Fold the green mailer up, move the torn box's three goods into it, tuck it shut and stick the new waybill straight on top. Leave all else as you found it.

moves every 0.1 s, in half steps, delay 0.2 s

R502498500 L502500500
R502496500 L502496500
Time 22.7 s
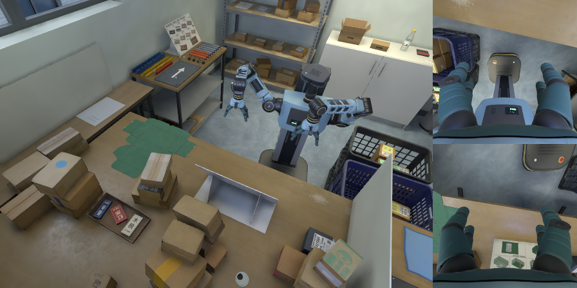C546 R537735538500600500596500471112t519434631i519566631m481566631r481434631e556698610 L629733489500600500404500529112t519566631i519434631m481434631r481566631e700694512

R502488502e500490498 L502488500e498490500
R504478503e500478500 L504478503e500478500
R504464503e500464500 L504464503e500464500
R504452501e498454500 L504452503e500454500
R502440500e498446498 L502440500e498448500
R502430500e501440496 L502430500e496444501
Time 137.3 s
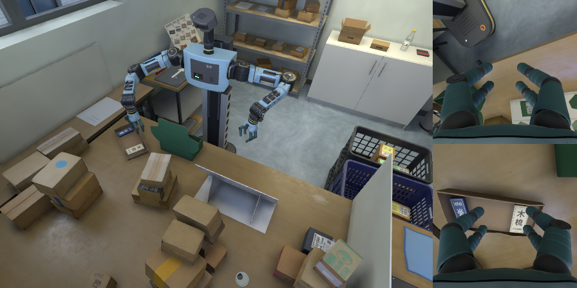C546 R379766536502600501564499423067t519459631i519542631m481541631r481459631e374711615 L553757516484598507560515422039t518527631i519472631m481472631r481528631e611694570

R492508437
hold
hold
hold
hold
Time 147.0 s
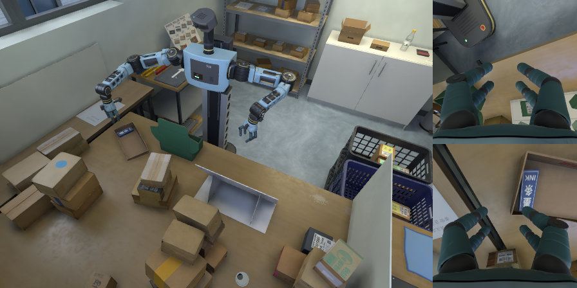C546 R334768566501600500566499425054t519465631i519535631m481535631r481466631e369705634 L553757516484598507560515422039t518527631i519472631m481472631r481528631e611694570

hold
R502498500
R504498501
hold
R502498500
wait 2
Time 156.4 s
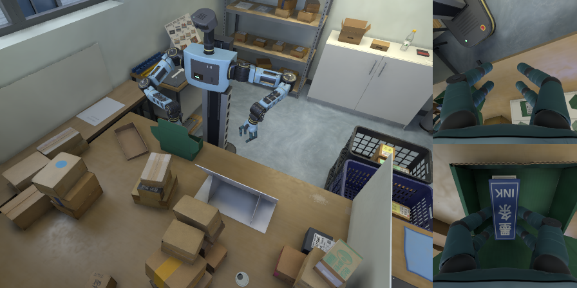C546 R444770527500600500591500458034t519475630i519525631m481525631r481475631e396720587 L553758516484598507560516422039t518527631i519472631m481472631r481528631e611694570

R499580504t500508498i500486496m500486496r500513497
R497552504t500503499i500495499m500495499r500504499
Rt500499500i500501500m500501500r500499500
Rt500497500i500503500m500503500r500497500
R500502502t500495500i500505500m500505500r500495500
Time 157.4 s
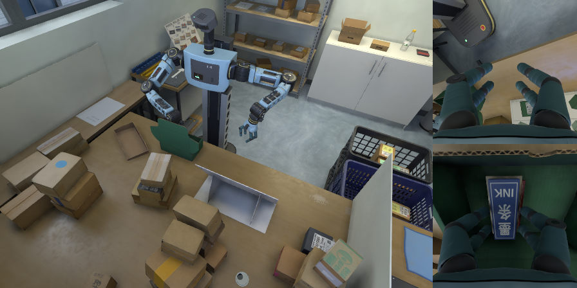C546 R443785527500600500591500458050t519467631i519533631m481533631r481467631e398726589 L553758516484598507560516422039t518527631i519472631m481472631r481528631e611694570

R499396506500492500500t500505500i500495500m500495500r500505500e482458488
R500372512500472500500
R502370521500450500500i500495500m500495500r500505500
R500380529500434500500t500504500i500495500m500495500r500505500
R499386533502422500500t500504501i500495500m500495500r500505500
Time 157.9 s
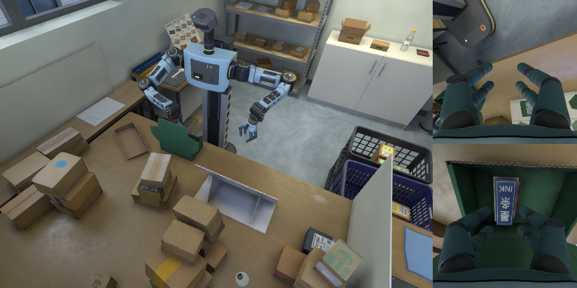C546 R444770528500600499594500465043t519470631i519530631m481530631r481470631e396721588 L553758516484598507560516422039t518527631i519472631m481472631r481528631e611694570

R499388535502418500500t500504500i500495500m500495500r500505500e475436493
R499388535502416500500t500504500i500494500m500495500r500505500e471414494
R499386535502416500500t500505500i500495500m500495500r500505500e473400494
R497382536502416500500i500495500m500495500r500504500e476392499
R495374536502414500500t500505500i500495500m500495500r500504500e479390504
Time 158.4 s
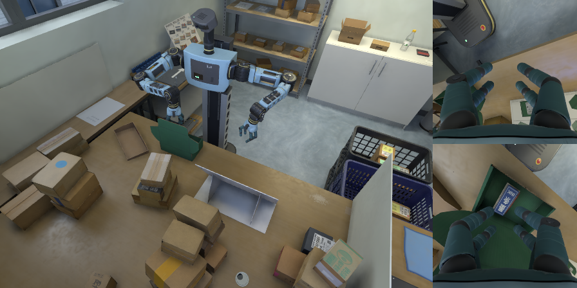C546 R444747534500600499598500517030t519476631i519523631m481523631r481477631e390709587 L553758516484598507560516422039t518527631i519472631m481472631r481528631e611694570

R493366533502414500500t500505500i500495500m500495500r500504500e483384511
R490362531502414500500t500505500i500495500m500495500r500504500e491384514
R486366528502420500500t500505500i500495500m500495500r500504500e494390521
R490400520502442498500t500505500i500495500m500495500r500504500e498420518
R493442513500466498500t500505500i500495500m500495500r500504500
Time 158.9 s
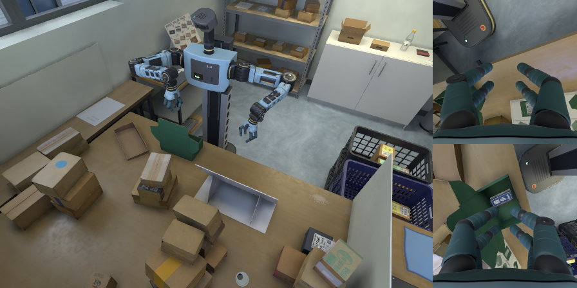C546 R443722540499600499572501569016t519484631i519515631m481516631r481483631e386687588 L553758516484598507560516422039t518527631i519472631m481472631r481528631e611694570

R496476507t500505500i500495500m500495500r500504500
Rt500505500i500495500m500495500r500504500
Rt500505500i500495500m500495500r500504500
Rt500505500i500495500m500495500r500504500
Rm500496500r500504500
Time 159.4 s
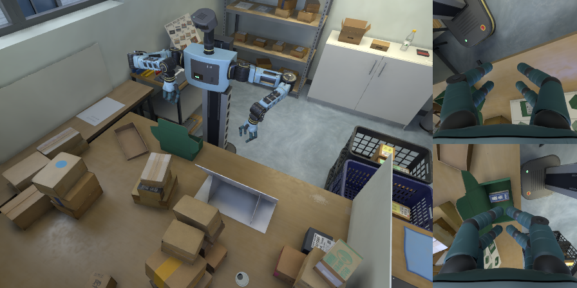C546 R442712542500600500557500582001t519491631i519508631m481509631r481489631e386677591 L553758516484598507560516422039t518527631i519472631m481472631r481528631e611694570

Rr500504501
R494506480500498500500t500503499i500495498m500496499r500503499
R488518438500492500500t500505498i500492497m500494497r500505498
R484530401500486500500
R486538379500484500500t500505498m500494497
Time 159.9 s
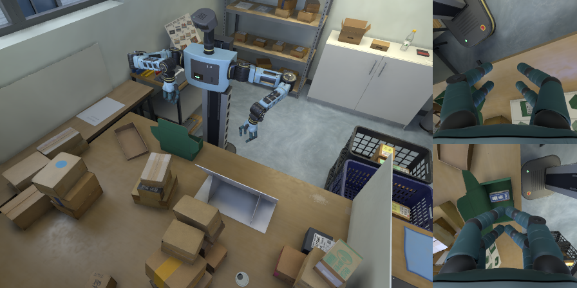C546 R441713541500600500556500583000t519494632i519507632m481505632r481492632e386677590 L553757516484598507560516422039t518527631i519472631m481472631r481528631e611694570

R500540371500480502500
R519538369498478502500r500505498e592506431
R526534393496480501500t500504498
R520530433i500493497
R511526476496494501500r500504498
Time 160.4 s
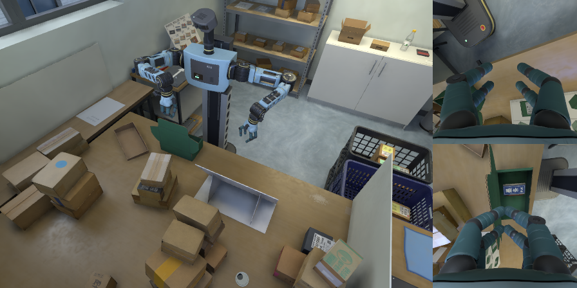C546 R441720516500600502546498589000t519494632i519506632m481505631r481492631e397680579 L553757516484598507560515422039t518527631i519472631m481472631r481528631e611694570

R509522508i500494497
R512518529m500495498
R516516540t500503498
R518518540i500493497
R513522535t500503499
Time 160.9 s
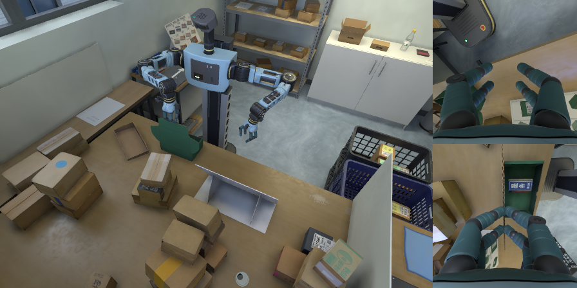C546 R444724513500600500542500591000t518495631i519507632m481503631r481493631e403681575 L553757516484598507560516422039t518527631i519472631m481472631r481528631e611694570

R512524531496500501500
R514528533489500504500
R516534540480500510500t500502500i500493497m500495498
R519540547471500512500
R521552549464500517500e469506522
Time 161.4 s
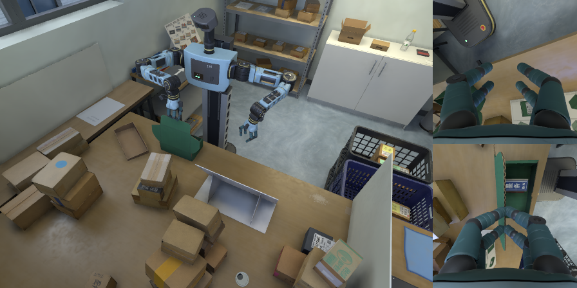C546 R448726520498600495542505591000t519497629i519506631m481505631r481493631e399682578 L553757517483598507560516422039t518527631i519472631m481472631r481528631e611694570

R521562549460500518500e474508519
R517572544458500518500i500492497r500505498e483508513
R513580535456500517500e493516505
R508584522456500517500
R501584506455500519500
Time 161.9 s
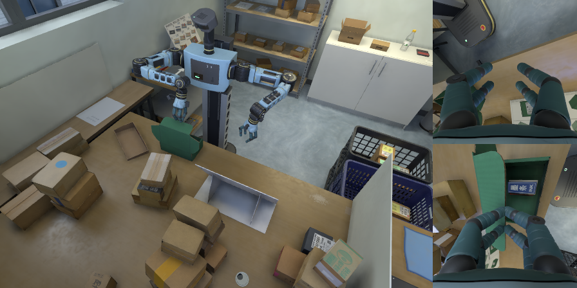C546 R452736528485594470539534586000t519496630i519504631m481505631r481492631e393683582 L553758516484598507560516422039t518527631i519472631m481472631r481528631e611694570

R498568500462500515500
R496544497476498509500
R498520500
hold
hold
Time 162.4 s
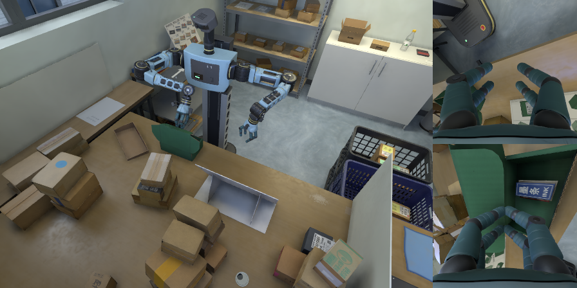C546 R452749528476581447534558574000t519495631i519506632m481504631r481492631e394688581 L553757516484598507560516422039t518527631i519472631m481472631r481528631e611694570

hold
hold
R496488530505500495500 L488496498497506504500t500489500i500511500m500511500r500489500
R488476557512500490500 L476494495494516507500t500496499i500506499m500507499r500493499
R459474571520498484500 L452488486491532513500t500497500i500503500m500504500r500496500
R424480570523496478500 L431484480486548518500t500496500i500505500m500505500r500495500
